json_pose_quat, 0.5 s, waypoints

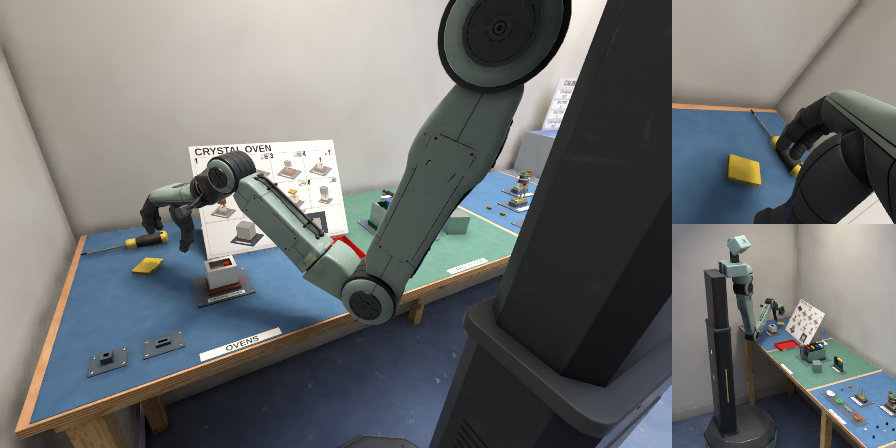R 524 380 108, 23 19 -95, 76 58 30, 71, tips 20 11 149, 31 101 150, 9 101 150, -13 48 79. Base. Camera -196 345 483, 77 -43 -46, -46 -89 6
{"arm": {"position": [0.524, 0.380, 0.108], "rotation": [0.064, 0.436, 0.887, 0.140], "gripper": 0.071, "thumb": [0.020, 0.011, 0.149], "index": [0.031, 0.101, 0.150], "middle": [0.009, 0.101, 0.150], "ring": [-0.013, 0.048, 0.079]}, "base": [0.000, 0.000, 0.000]}

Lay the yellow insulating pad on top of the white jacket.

{"arm": {"position": [0.584, 0.436, 0.054], "rotation": [0.006, 0.270, 0.963, 0.005], "index": [0.031, 0.101, 0.151], "middle": [0.009, 0.102, 0.150]}, "base": [0.000, 0.000, -0.001]}
